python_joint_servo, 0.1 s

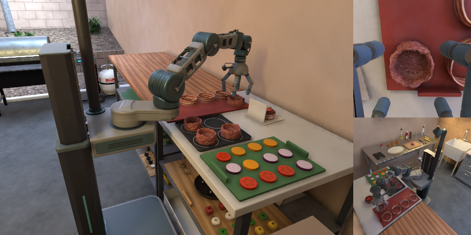R joints 23 -42 50 50 -1 80 -25, 693 109 96, -1 0 -100, 70 72 -1, 110, tips 0 -64 157, 65 0 158, 0 65 158, -64 0 158. Torso joints 583. Base. Camera -99 -903 527, 35 83 -44, 92 -39 1
arm.servo_j([0.395, -0.738, 0.876, 0.878, -0.017, 1.399, -0.441])
arm.gripper.move(0.110)
arm.move_thumb(0.000, -0.064, 0.157)
arm.move_index(0.065, 0.000, 0.158)
arm.move_middle(0.000, 0.065, 0.158)
arm.move_ring(-0.064, 0.000, 0.158)
torso.move(0.583)
base.move(0.000, 0.000, 0.000)

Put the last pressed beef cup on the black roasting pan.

arm.servo_j([0.409, -0.757, 0.895, 0.906, -0.009, 1.343, -0.443])
arm.gripper.move(0.111)
arm.move_ring(-0.065, 0.000, 0.158)
